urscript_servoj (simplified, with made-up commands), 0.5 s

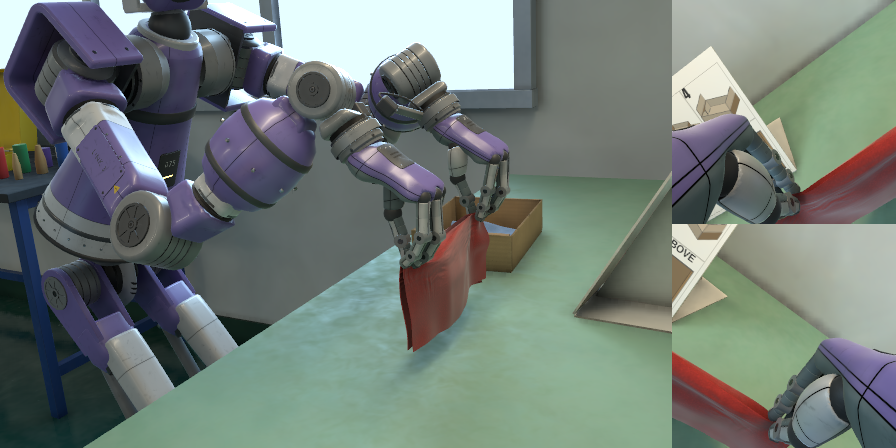R joints 72 20 -17 94 21 -96 18, 623 -199 954, -1 0 -100, 100 -1 -1, 0, tips 14 37 125, 22 51 126, 4 52 126, -13 47 121. L joints 93 14 -58 85 31 -89 53, 626 9 953, 0 0 -100, -100 1 0, 0, tips 16 -39 124, 22 -51 126, 5 -50 125, -13 -47 122. Torso joints 412. Base. Camera 988 -957 1228, -51 82 -27, 86 51 -8
right: servoj([1.2585, 0.3497, -0.3028, 1.6453, 0.3696, -1.6694, 0.3175])
right: rq_move(255)
right: set_thumb([0.014, 0.037, 0.125])
right: set_index([0.022, 0.051, 0.126])
right: set_middle([0.004, 0.052, 0.126])
right: set_ring([-0.013, 0.047, 0.121])
left: servoj([1.6246, 0.2512, -1.0202, 1.4813, 0.5474, -1.5495, 0.9176])
left: rq_move(255)
left: set_thumb([0.016, -0.039, 0.124])
left: set_index([0.022, -0.051, 0.126])
left: set_middle([0.005, -0.050, 0.125])
left: set_ring([-0.013, -0.047, 0.122])
set_torso([0.412])
set_base([0.000, 0.000, 0.0000])

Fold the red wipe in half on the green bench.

right: servoj([1.2780, 0.3204, -0.3251, 1.6460, 0.3494, -1.6907, 0.3401])
right: set_thumb([0.019, 0.074, 0.106])
right: set_index([0.019, 0.029, 0.115])
right: set_middle([0.005, 0.040, 0.120])
right: set_ring([-0.013, 0.048, 0.121])
left: servoj([1.6182, 0.2917, -1.0010, 1.5187, 0.5604, -1.5624, 0.9068])
left: set_thumb([0.020, -0.074, 0.106])
left: set_index([0.018, -0.029, 0.115])
left: set_middle([0.005, -0.041, 0.119])
